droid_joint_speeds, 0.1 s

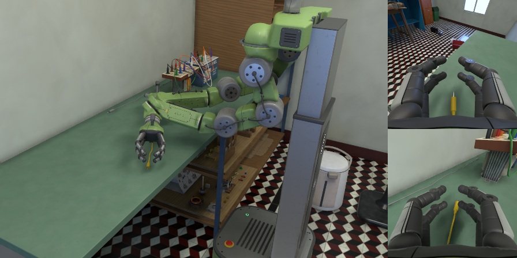R joints -38 29 34 24 75 101 -30, 682 -36 59, 65 -70 -29, -73 -68 0, 22, tips 18 -19 147, 18 19 147, -18 19 147, -18 -19 147. L joints 13 -23 76 47 54 142 -55, 353 488 76, -47 81 -36, 85 52 7, 22, tips 18 19 147, 18 -19 147, -18 -19 147, -18 19 147. Torso joints 589. Base. Camera -295 1411 742, 41 -80 -44, -88 -47 3

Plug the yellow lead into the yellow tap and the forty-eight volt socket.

[0.02, 0.06, -0.08, -0.03, 0.01, -0.04, 0.06, 0.83, 0.000, 0.000, 0.000, 0.000, 0.000, 0.000, 0.000, 0.000, 0.000, 0.000, 0.000, 0.000, 0.00, 0.00, 0.00, 0.00, 0.00, 0.00, 0.00, 0.83, 0.000, 0.000, 0.000, 0.000, 0.000, 0.000, 0.000, 0.000, 0.000, 0.000, 0.000, 0.000, 0.000, 0.000, 0.000, 0.00]
